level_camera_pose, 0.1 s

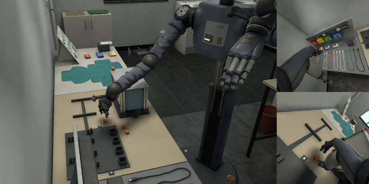R -185 776 1163, 0 100 0, -52 0 85, 33, tips 14 23 124, 24 71 126, 6 71 125, -10 40 66, -22 40 59. L 291 313 668, 0 100 0, 70 0 71, 96, tips 15 12 123, 21 -106 124, 4 -106 125, -13 -107 122, -28 -104 102. Base. Camera 1638, 0 48 88, 100 -1 0
R454694541500600500448500585033t500500500i500500500m500500500r500500500l500500500 L573578417500600500570500571096t500500500i500500500m500500500r500500500l500500500 B500500500

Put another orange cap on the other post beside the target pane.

R454698541500600500448500585033r500500499
